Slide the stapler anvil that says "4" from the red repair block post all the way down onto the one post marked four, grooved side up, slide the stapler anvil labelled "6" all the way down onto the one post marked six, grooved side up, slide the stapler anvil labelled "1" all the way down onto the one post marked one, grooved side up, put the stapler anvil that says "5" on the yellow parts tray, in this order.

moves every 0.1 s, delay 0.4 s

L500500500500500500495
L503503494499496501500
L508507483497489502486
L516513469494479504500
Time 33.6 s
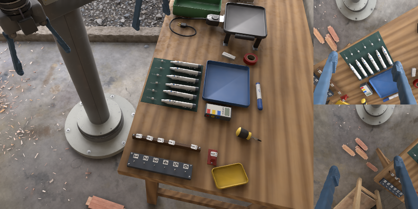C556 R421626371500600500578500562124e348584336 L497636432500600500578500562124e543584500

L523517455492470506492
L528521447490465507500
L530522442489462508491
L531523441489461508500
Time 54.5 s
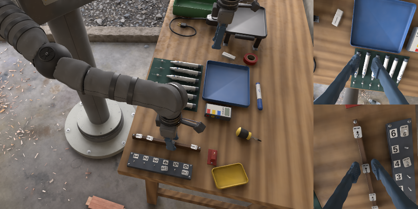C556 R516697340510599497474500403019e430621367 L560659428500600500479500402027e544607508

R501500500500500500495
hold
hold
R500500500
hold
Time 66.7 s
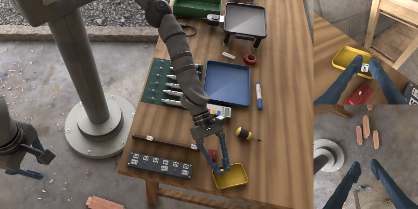C556 R423660304500600500479500402023e346602335 L557695313536545418408500460015e501633437

hold
hold
hold
hold
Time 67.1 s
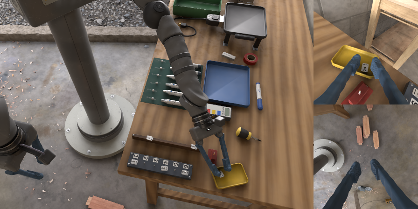C556 R423659304500600500479500402023e346602335 L557695313536545419409500459025e501634437

hold
hold
L500491500502501501500
L499480502504501502513
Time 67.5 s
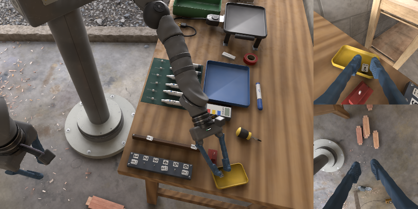C556 R423659304500600500479500402023e346602335 L557695313536545419409500459021e501634437

L496467509508501503500
L490462518512500505531
L485456528516500507500
L482456533518500508535
L483462532517501508500
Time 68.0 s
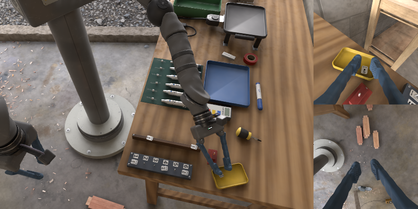C556 R423659304500600500479500402023e346602335 L556690314535549420408500460021e508629440

L486472525514501507500
L491484515
L495493507
hold
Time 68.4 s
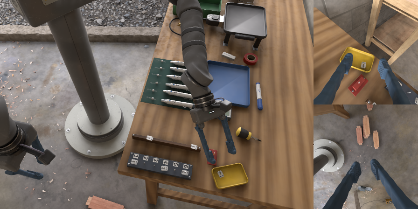C556 R423659304500600500479500402023e346602335 L552677322532562429409501459060e521617447

hold
hold
hold
hold
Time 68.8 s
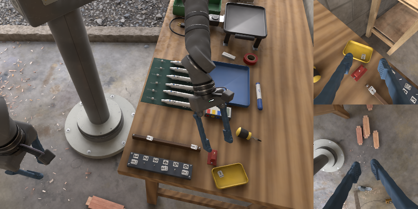C556 R423659304500600500479500402023e346602335 L549672327528570435408500460060e525607451

hold
hold
hold
hold
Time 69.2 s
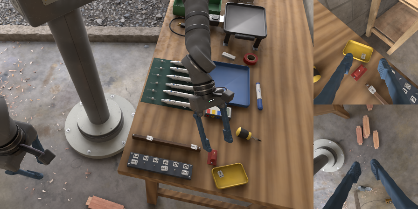C556 R423659304500600500479500402023e346602335 L549672327528571435408500460060e525607451

hold
hold
hold
hold
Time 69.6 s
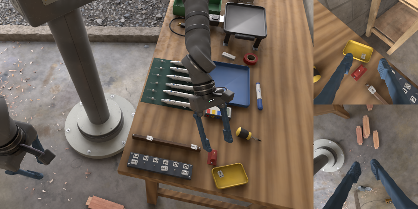C556 R423659304500600500479500402023e346602335 L549672327528571435408500460060e525607451

done
